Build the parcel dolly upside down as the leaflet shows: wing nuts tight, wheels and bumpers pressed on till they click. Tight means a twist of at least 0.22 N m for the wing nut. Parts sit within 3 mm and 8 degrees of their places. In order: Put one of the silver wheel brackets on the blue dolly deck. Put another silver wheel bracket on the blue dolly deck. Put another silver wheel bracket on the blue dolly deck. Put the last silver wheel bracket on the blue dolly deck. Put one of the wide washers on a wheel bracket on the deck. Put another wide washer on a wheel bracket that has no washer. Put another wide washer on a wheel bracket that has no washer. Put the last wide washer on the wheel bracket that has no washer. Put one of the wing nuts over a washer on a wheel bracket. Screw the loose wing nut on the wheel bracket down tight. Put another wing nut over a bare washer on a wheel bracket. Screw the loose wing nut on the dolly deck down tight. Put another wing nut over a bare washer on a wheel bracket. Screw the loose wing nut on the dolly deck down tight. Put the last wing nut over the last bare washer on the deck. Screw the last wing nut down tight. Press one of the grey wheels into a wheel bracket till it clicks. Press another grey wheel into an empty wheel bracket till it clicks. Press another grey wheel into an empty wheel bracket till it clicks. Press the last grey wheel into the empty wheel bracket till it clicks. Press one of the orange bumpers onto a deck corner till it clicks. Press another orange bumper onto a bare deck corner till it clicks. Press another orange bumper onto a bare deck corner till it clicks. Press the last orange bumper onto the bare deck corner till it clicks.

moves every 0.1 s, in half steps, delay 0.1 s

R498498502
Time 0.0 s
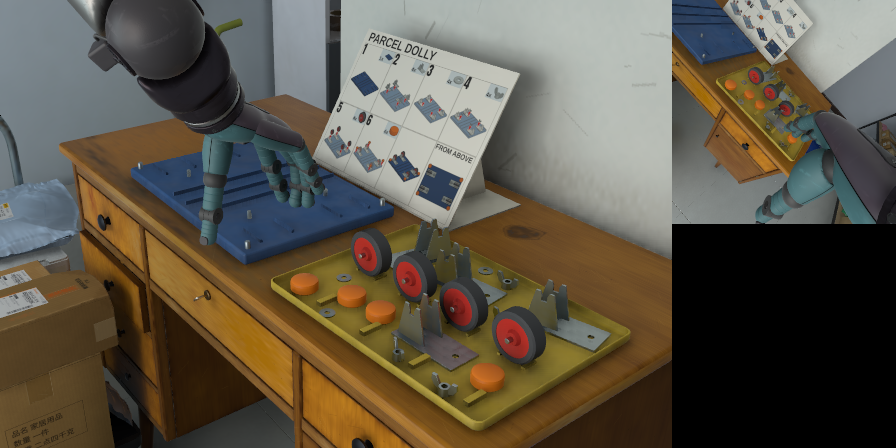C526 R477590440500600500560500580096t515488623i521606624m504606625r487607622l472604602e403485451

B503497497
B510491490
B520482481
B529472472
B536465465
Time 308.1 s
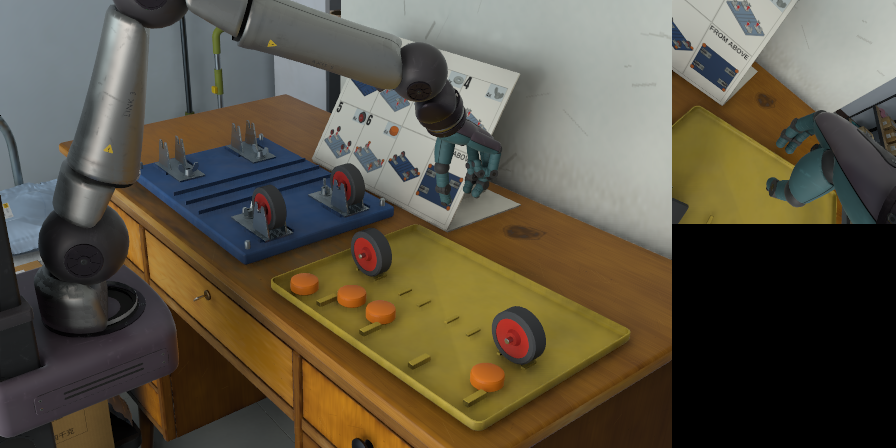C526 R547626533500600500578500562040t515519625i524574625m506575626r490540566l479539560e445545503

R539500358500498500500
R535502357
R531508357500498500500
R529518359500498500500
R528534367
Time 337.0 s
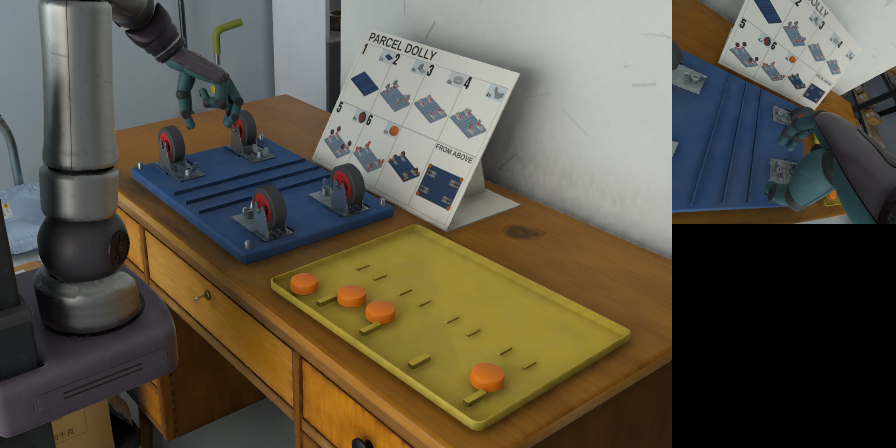C526 R444621598502600491597500522049t515515624i524579626m506579626r490540566l479539560e419541509

R575500375492530499500
R577500375490530499500
R577502377490530501500
R577506377490532501500
R575510377492532501500
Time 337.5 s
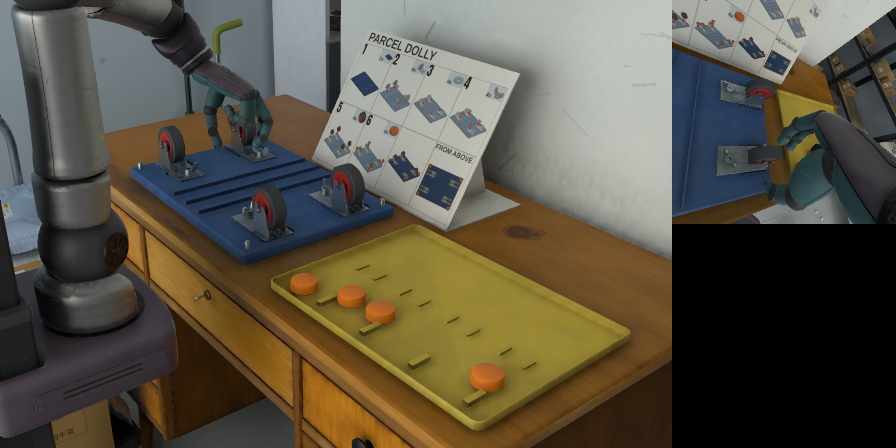C526 R460621573500599485600500502049t515515624i524579626m506579626r490540566l479539560e415540495

R575518377492530501500
R575526379492530501500
R573538381492528501500
R572550385492528501500
R567568392492526501500
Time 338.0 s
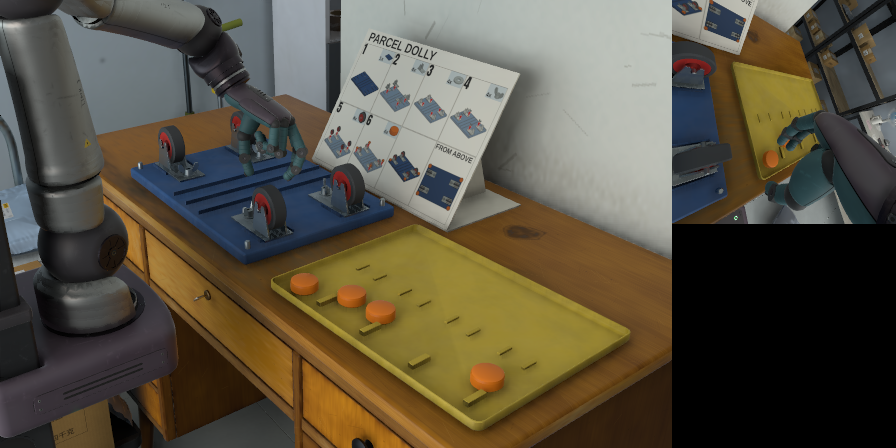C526 R475625549495598480598501481049t515515624i524579626m506579626r490540566l479539560e411540489

R560584403492524501500
R547602422494520501500
R537610438496516499500
R524606459498510500500
R511590475
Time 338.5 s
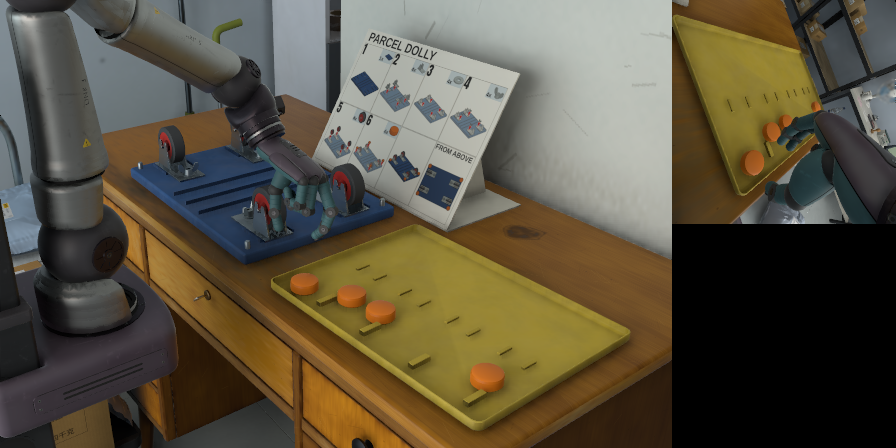C526 R486642531491597476594500466049t515515624i524579626m506579626r490540566l479539560e415540496

R504558488
R501530494
hold
hold
hold
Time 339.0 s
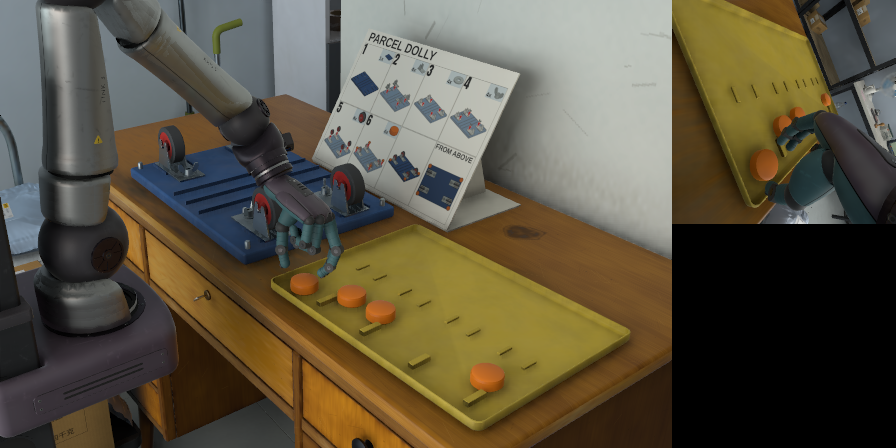C526 R487653528490597476593500464049t515515624i524579626m506579626r490540566l479539560e421540503

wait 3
R500500500
hold
hold
R500514500
R500528500
R500538500
R500538500
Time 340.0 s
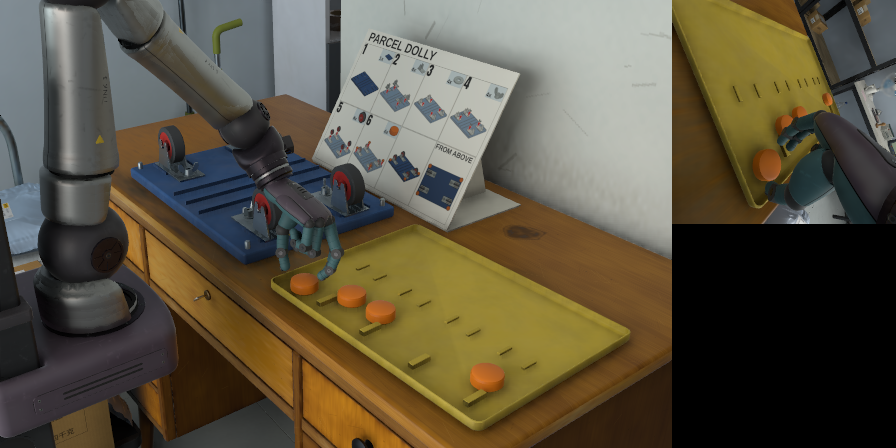C526 R487655528491597476593500464049t515515624i524579626m506579626r490540566l479539560e423541504

R498528500
hold
hold
hold
hold
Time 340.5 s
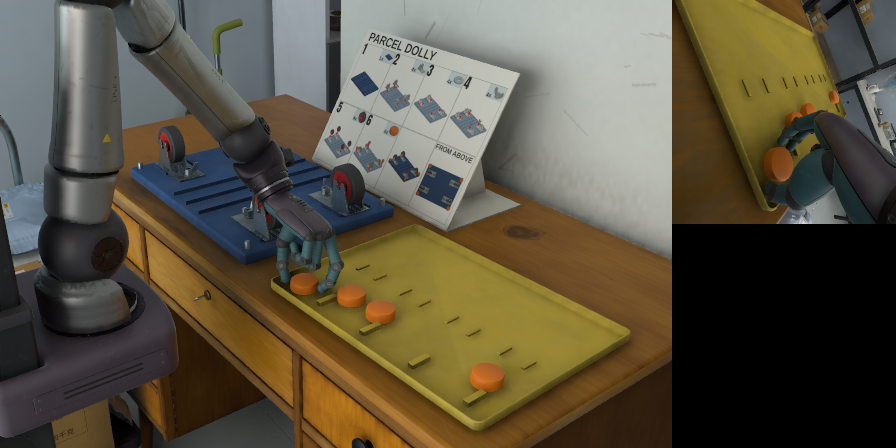C526 R487660529491597476593500464050t515515624i524579626m506579626r490540566l479539560e426541508

Rt500507500i500494500m500494500
Rt500504500i500498500m500498500
Rt501516498i499492499m500493498r500500498l500501498
Rt503528493i499485497m499486496r500500497l501500497
Rt503536487i499480495m499481493r500500497l501500497
Rr500500497l501501497
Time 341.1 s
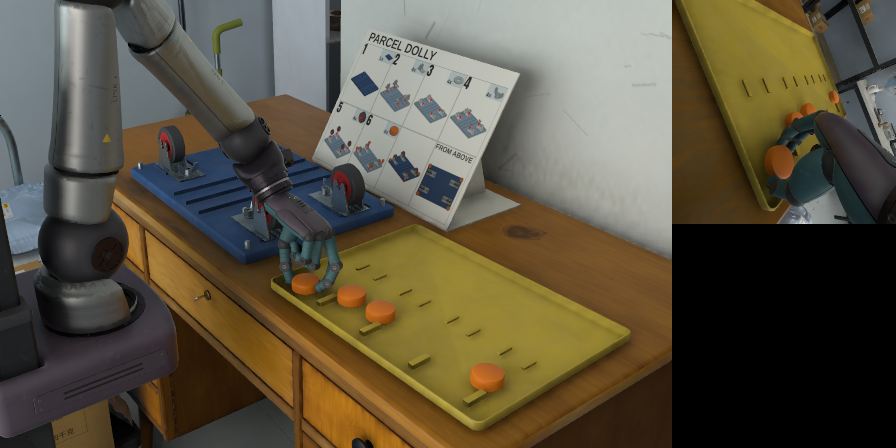C526 R487660529491597476593500464037t515523624i523575625m506575625r490540564l479539558e426541508

R500500498t503535487i498480495m500481493r500500497l501500498
Rt503534487m500481494r500500497l500500498
Rr500500497l500500498
Rt502528491i498484497m500484496l500500498
Rt502524493i498486498m500486496r500501497l500501498
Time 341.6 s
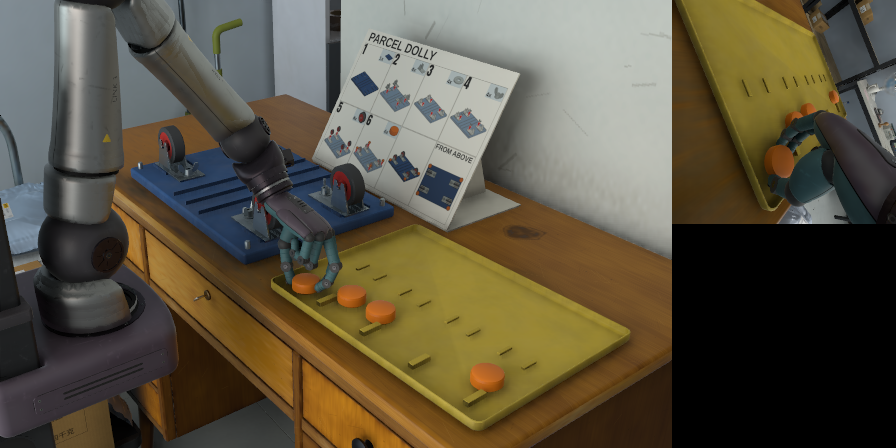C526 R487660529491597476593500464036t515524624i524574625m506574625r490540559l479540554e426541508

R498496498
R498476500t502528491i499484497m499484495l500501499
R493452505t502527491i499485496m499485495r499501499l500501499
R474426525500502500500t502524493i499487497m499487496
R451416548500504500500m500487496r500502499l500501499
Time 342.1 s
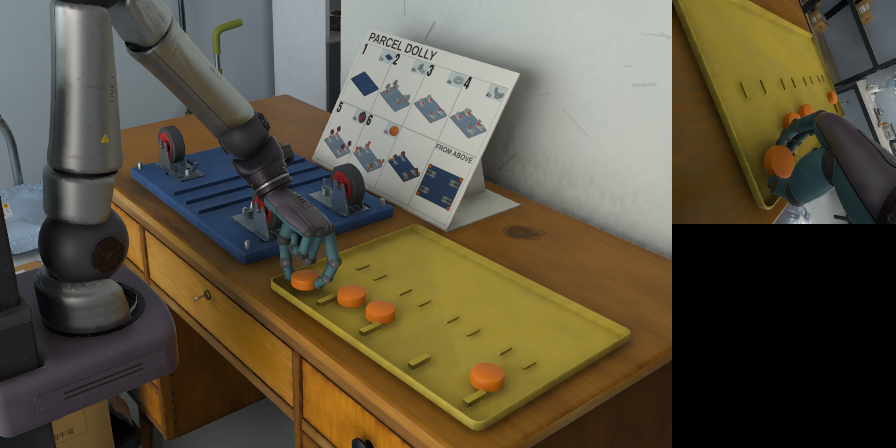C526 R487657529491597476593500464036t515523624i524574626m506574625r490541557l478541552e424541506

R428432573502504500500t502525493i498487497
R409456591502504500500t503529491i498485497m500485495
R402486600502506500500t503533489i498483496m499483494
R402506598t504536486i498481495m499481493
R421526580502504500500
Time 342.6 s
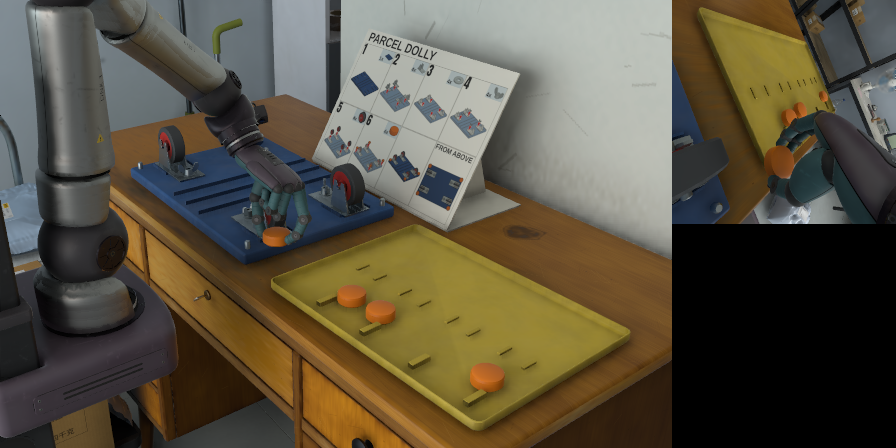C526 R474646543491597478592500461036t515523624i524573625m506574625r490543556l478542551e419540502

R442538557502504500500
R465532532
hold
R494508503t503528491i498485496m500485495
Rt502523493i498487497m500488496
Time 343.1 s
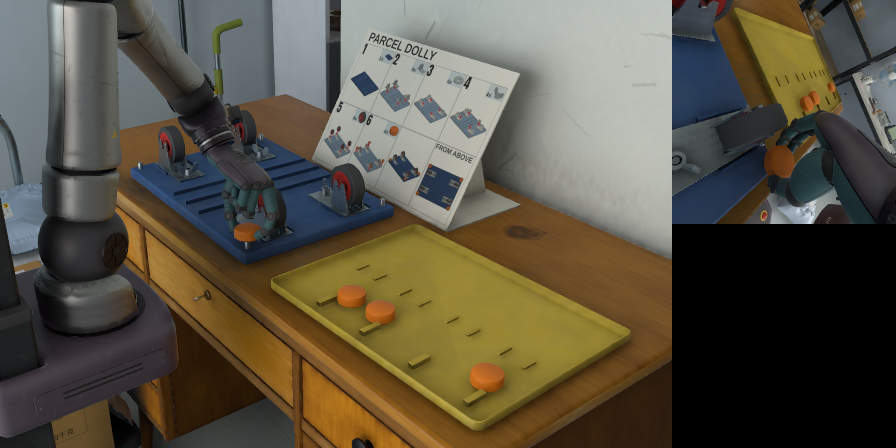C526 R463651554491597478591500459035t515523624i524574625m506573625r490543556l478542551e423542511

hold
Ri499488497
hold
Rt502525493i499487497m500487496
R500500498
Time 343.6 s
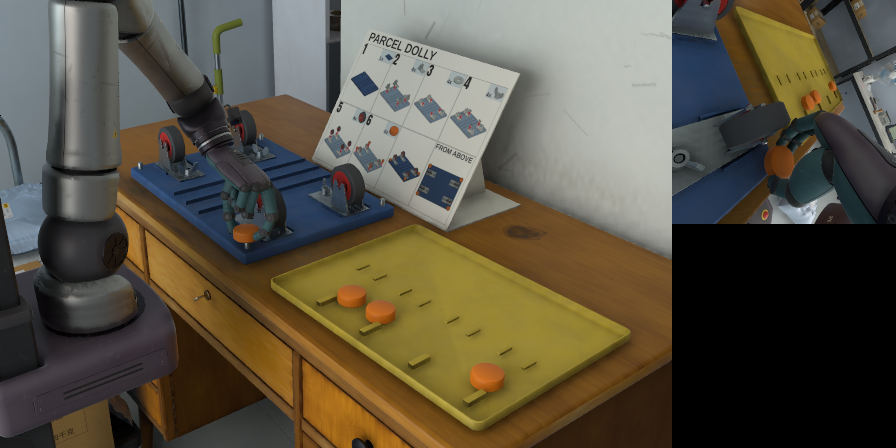C526 R462652554490597479591500459036t515522624i524574625m506573625r490543556l478542551e423542511

R501502496504500499500
R503508496506500499500
R501512496
R500516498
R500520498
R500524498
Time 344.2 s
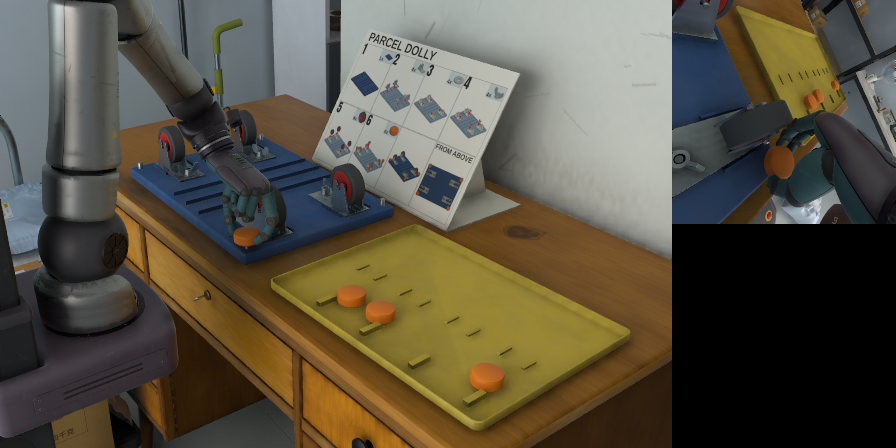C526 R463653554491598481591501459036t515522624i524573625m506573625r490543556l478542551e423542511

R500524498
R500524498500500498500
R500524498t503528492i498486498m500487496
R498526498t504531490i499485497m500485495
Rt505535487i499483496m500483494
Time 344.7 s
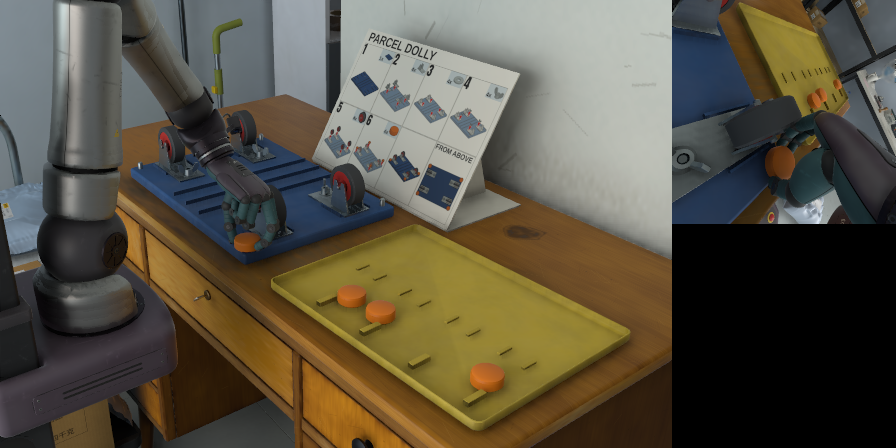C526 R463656555492598481591499459036t513522624i523573625m506573625r490543556l478542551e424542514

R499520496t506537487i499482496
R499510496
R499502496
R498498498
R498496498
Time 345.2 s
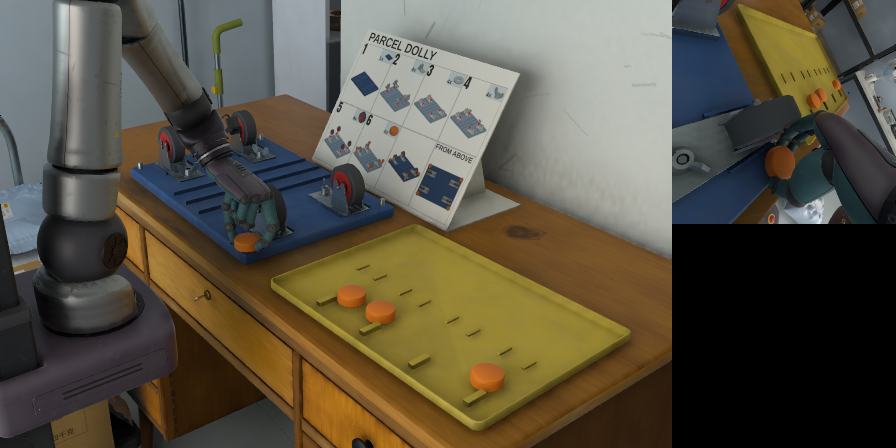C526 R463656554493598481591499459035t513522624i524572625m506573624r490543556l478542551e424542513

hold
hold
hold
R500490498t503529491i498485497m500486496
R500482498t503525492i498487497m500488496
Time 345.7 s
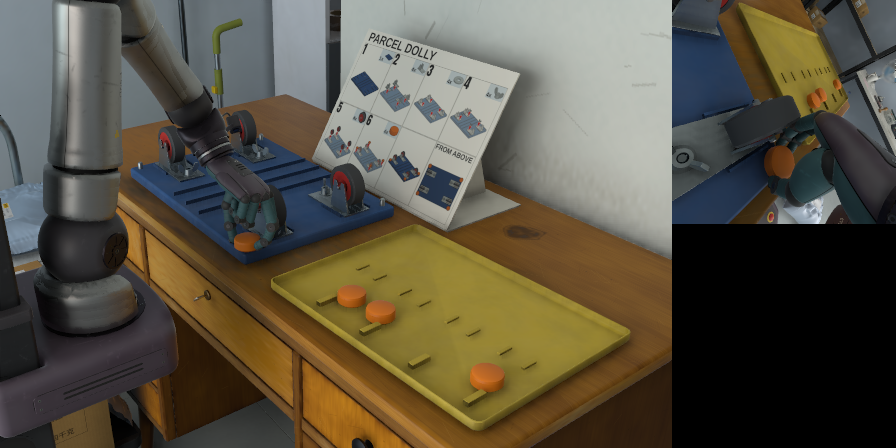C526 R463656554492598481591500459036t514523624i524573625m506573625r490543556l478542551e424542513

R500474498t503525493
R500474498t502524493
R500480498
Rt502526492m499487496
hold
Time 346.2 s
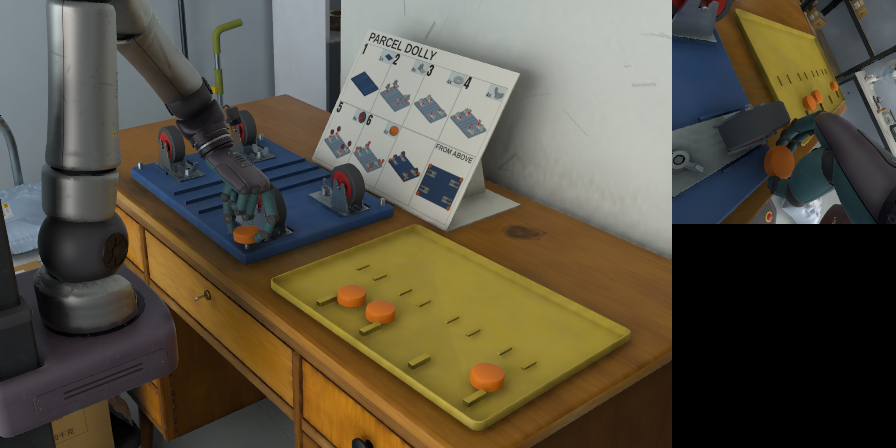C526 R463652554492598481591500459036t514522624i524573625m507573625r490543556l478542551e422541510

hold
hold
R500504498502500500500
R500508498
R500512498
R500516498502500500500
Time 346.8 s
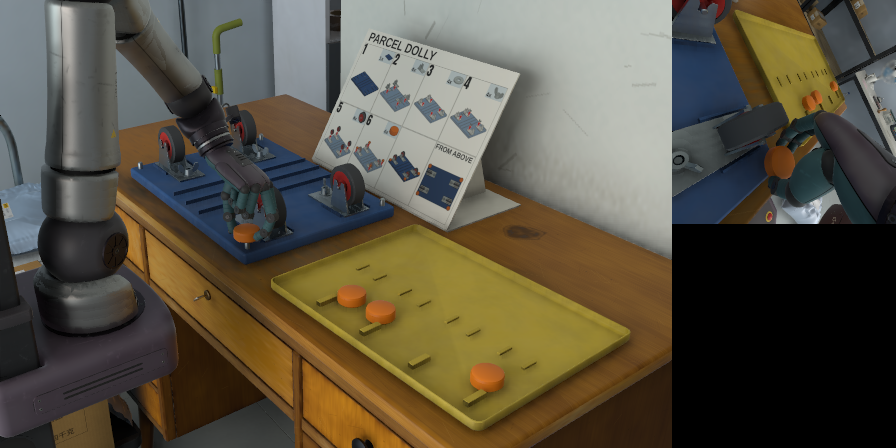C526 R463652554491598482591500459036t514522624i524573625m506573625r490543556l478542551e422541510

R500518498
R500522498
R501526496
R500528498
R500528498
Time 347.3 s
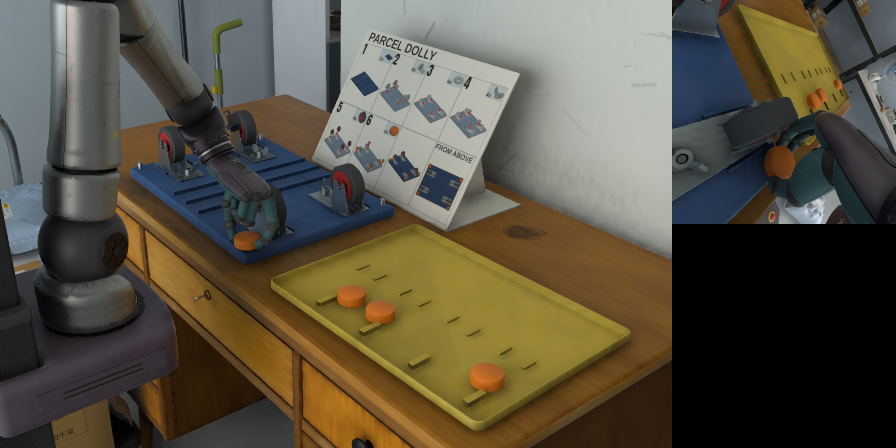C526 R463656554491598482591501459036t514522624i524573625m506573625r490543556l478542551e423542512

R498532498t504529491i499486497m500486495
Rt505533489i499484497m500484495
Rt506537486i499483496m500483494
R496518497
R498506498
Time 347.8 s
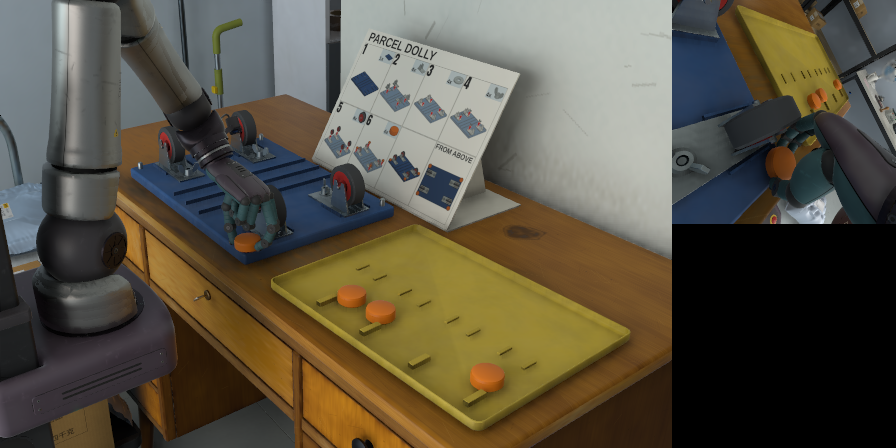C526 R463656554494598483591499458036t512522624i523572624m505572624r490543556l478542551e424542514

R498498498m500483495
R498496498
R498496498
hold
Rt505532489i498483496m500483494
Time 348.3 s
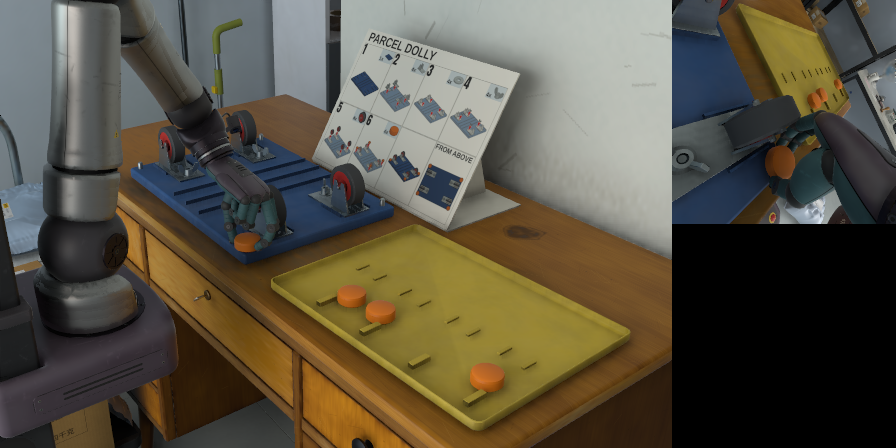C526 R463656554492598482591500459035t513523623i524573625m506573625r490543556l478542551e423542512

Rt504524494i498487498m500487496
R500498498t503525493
hold
R500498498
R500492498
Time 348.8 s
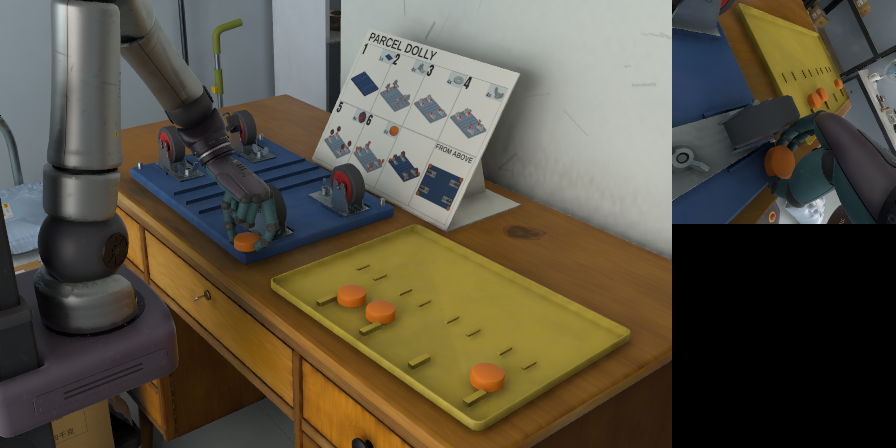C526 R463656554491598482591501459036t514522624i523573625m506573625r490543556l478542551e423542512

R500484498
R500476498
R500474498
R500478498
hold
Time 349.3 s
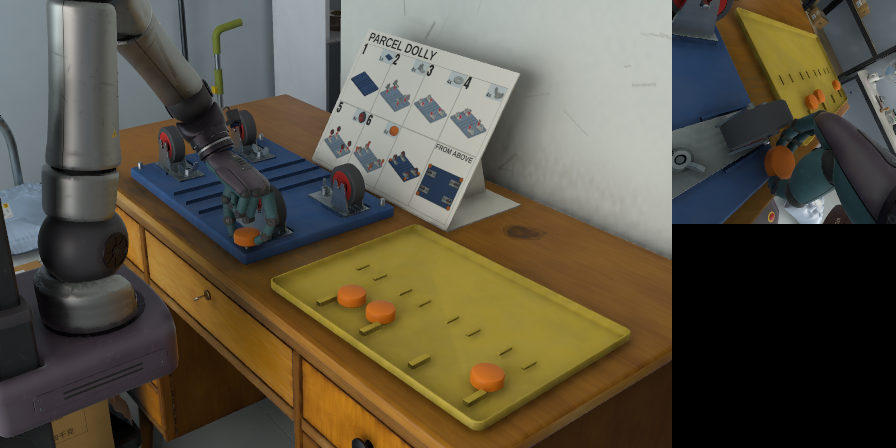C526 R463653554491598482591501459036t514522624i523573625m506573625r490543556l478542551e422541510

hold
hold
hold
R498504498500500498500t501525493i499487497
R498508498
R498512498
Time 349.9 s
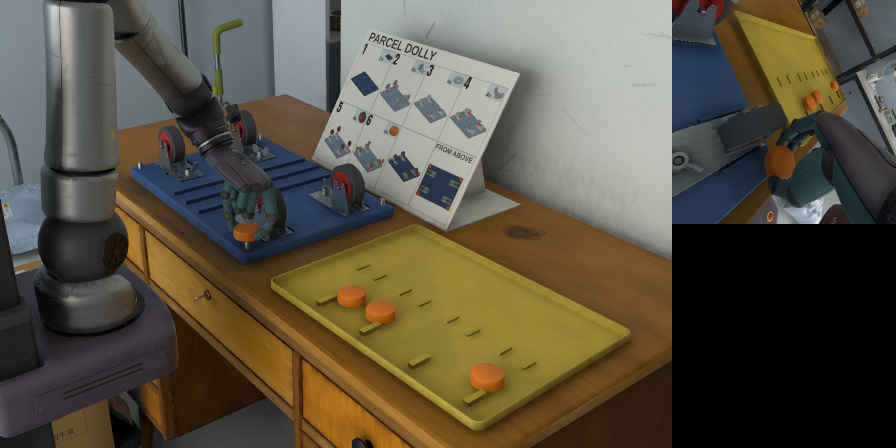C526 R463651555492598483591500459036t513522624i523573625m506573625r490543556l478542551e422541509

R500516498502500498500
R500520498
R500524498
R500528498
R498532498
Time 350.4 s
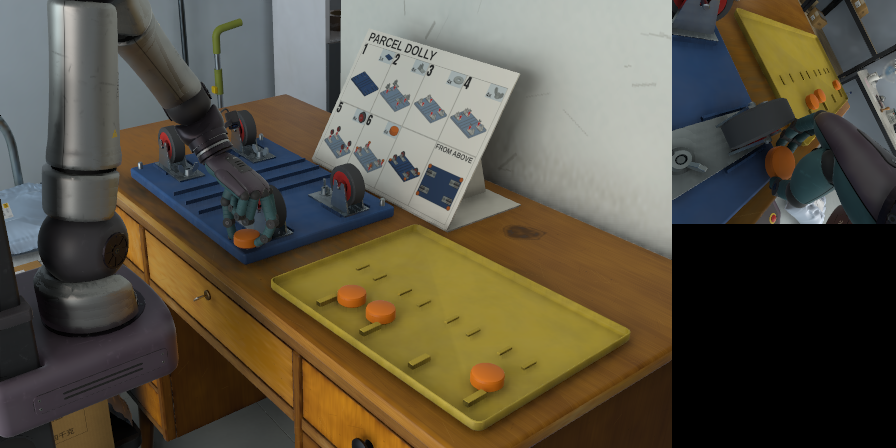C526 R463655555493598483591500459036t512522624i524573625m506573625r490543556l478542551e423542511

R500532498500500500500
R498538498t506530491i499486497m500486496
Rt507533489i499485497m500484495
R498534498t508537487i499483497m500483495
R498520498
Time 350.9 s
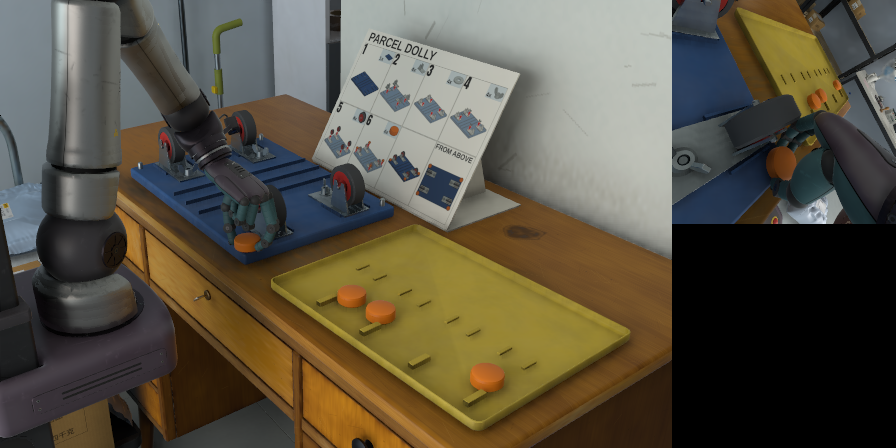C526 R463657555495598483591498458036t511522624i523572624m506573624r490543556l478542551e424542514

R498506498
R498498498m500483494
R498496498
R498496498
hold
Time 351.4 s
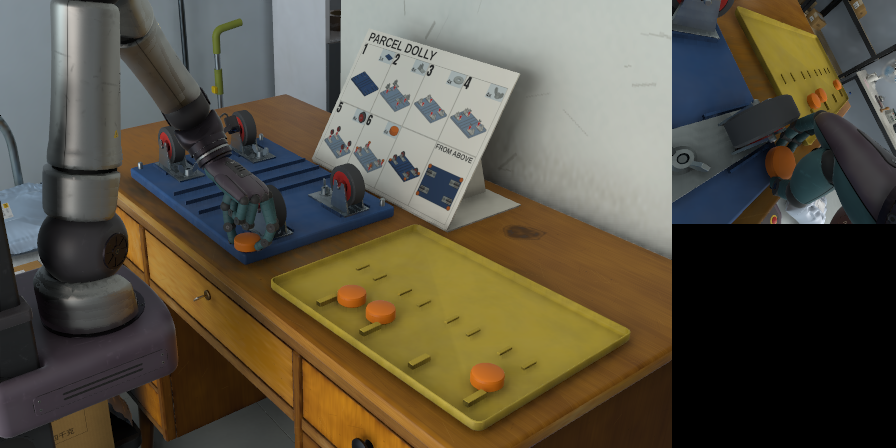C526 R463656555494598483591499459035t512523624i524572625m506573625r490543556l478542551e423542513

hold
Rt504528491i498486497m499486496
Rt503524493i498488497m499488496
hold
R500498498m500488496
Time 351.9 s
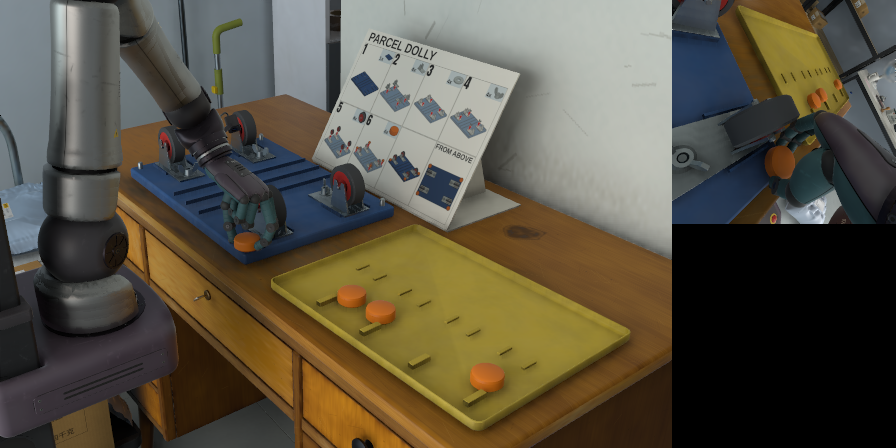C526 R463656555493598483591500459036t513523624i524573625m506574625r490543556l478542551e423542512

R500490498
R500482498
R500474498
R500474498
R500480498
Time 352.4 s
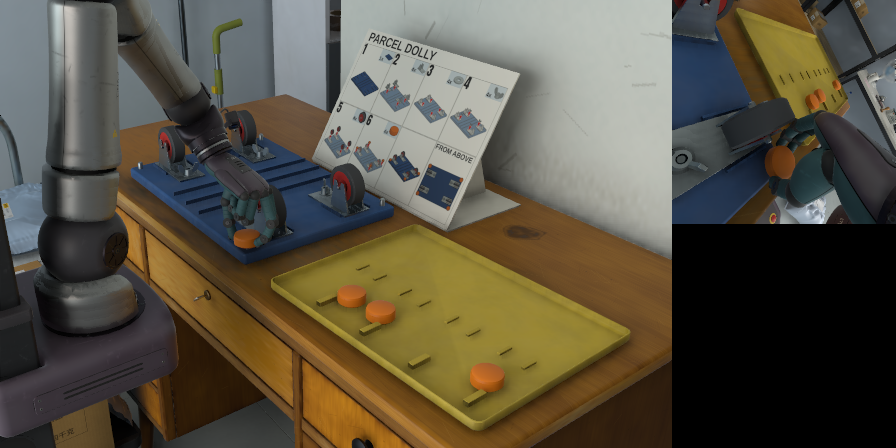C526 R463654555493598483591500459036t513523624i524573625m506574625r490543556l478542551e422542511

Rt502525493i499487497m500487496
hold
hold
hold
R500502498
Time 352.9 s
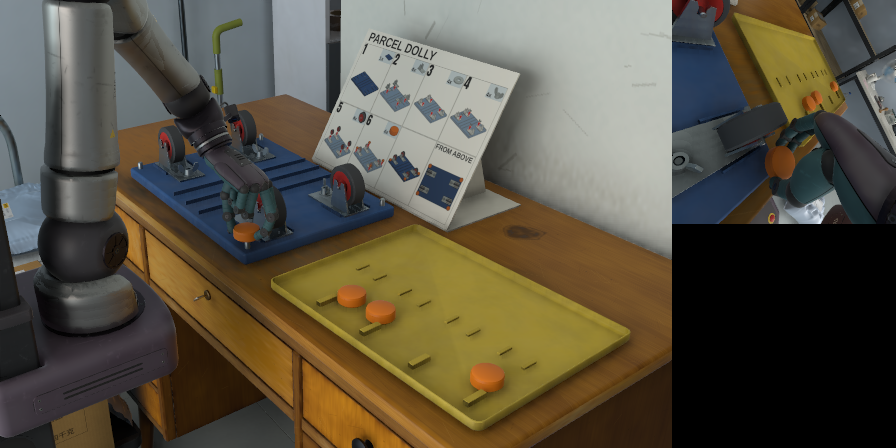C526 R463651555493598483591500459036t512522624i524573625m506574625r490543556l478542551e422541509

R500508498500500498500
R500512498
R500516498
R500520498
R500522498
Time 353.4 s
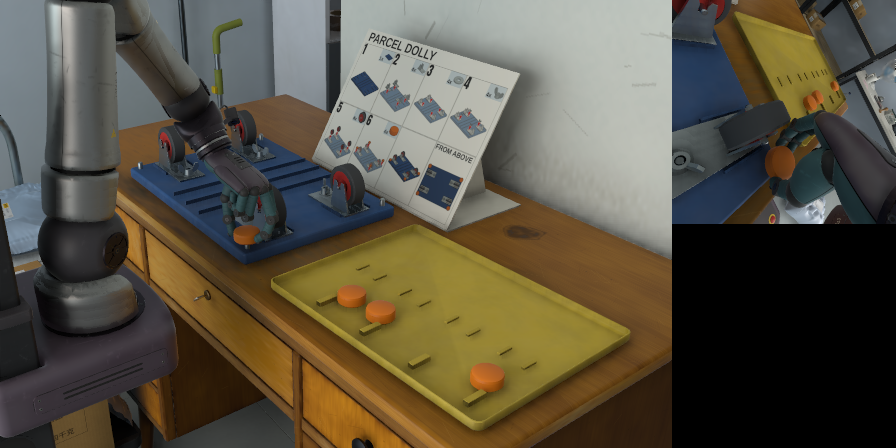C526 R463653555493598483591499459036t512522624i524573625m506574625r490543556l478542551e422541510

R498522498
R498522498
R500522498
R500524498t504527492i498487497
Rt507531490i498485497m499485495
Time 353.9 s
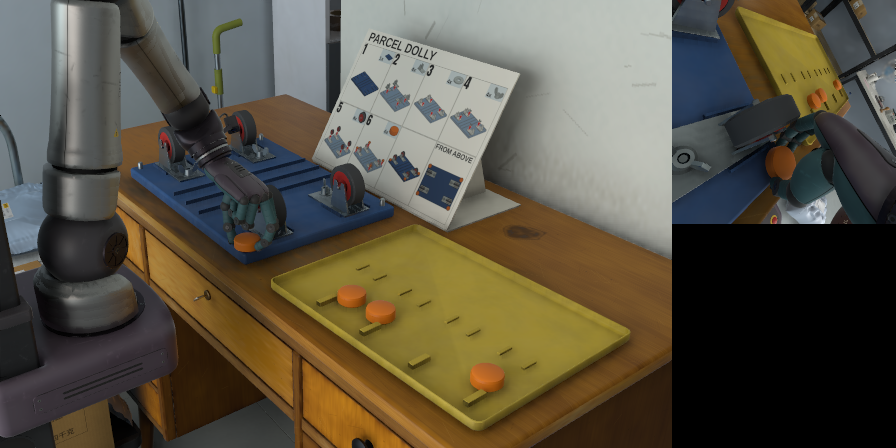C526 R463656555494598483591498459036t511522624i524572625m506573625r490543556l478542551e423542513

Rt507535488i498484497m499483495
Rt508536487i498483496m500482494
hold
hold
R499514496
R499506496
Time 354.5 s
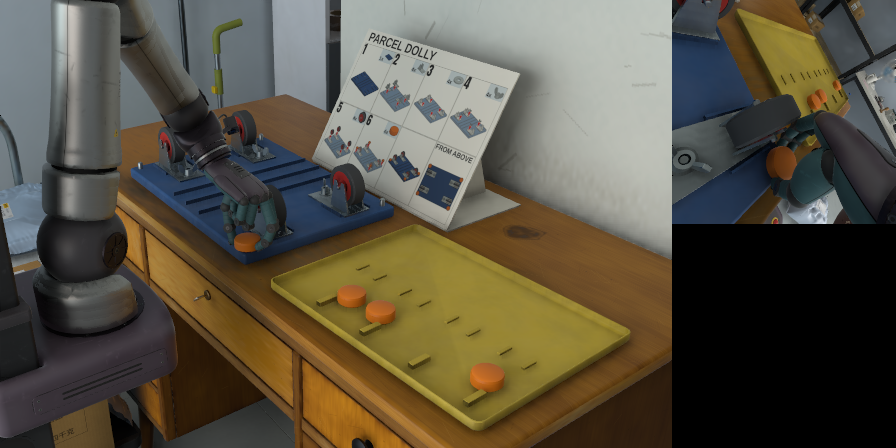C526 R463657555495598483591497459035t510523624i523572624m506573625r490543556l478542551e423542514

R499500496
R498496498t506528492i499487498m499486496
R498494498t501510498i499495499m500495499
Rt499499500i499500500m500501500
Rt499497500i499502500m500503500
